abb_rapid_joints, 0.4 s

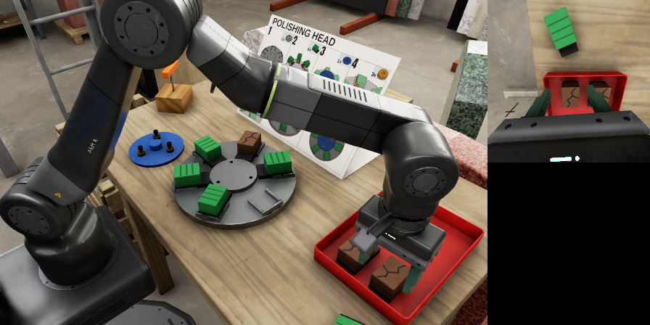R joints 45 47 61 0 71 -52, 443 -478 97, 0 0 -100, -11 99 0, 68. Torso joints 415. Base. Camera 67 -642 631, 44 63 -64, 79 -61 -6
MoveAbsJ [45.2,47.3,61.4,0.1,71.2,-51.7], vmax, fine, tool0;
g_MoveTo 67.8;
Set_torso [415.3];
Set_base [0.0,0.0,0.0];

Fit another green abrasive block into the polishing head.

MoveAbsJ [52.6,42.5,70.5,0.2,67.0,-68.6], vmax, fine, tool0;
Set_base [0.0,0.1,0.0];
